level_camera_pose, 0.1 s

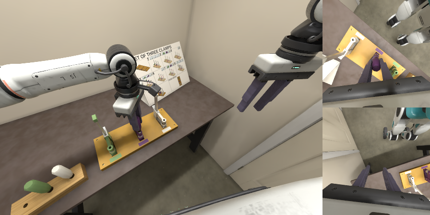R 301 269 264, 0 100 0, -100 0 -8, 50. L -97 373 267, -1 100 1, -18 1 -98, 27. Base. Camera 1337, 0 72 70, 100 0 0
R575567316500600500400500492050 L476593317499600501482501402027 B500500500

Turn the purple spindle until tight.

L476593317500600500438500422000
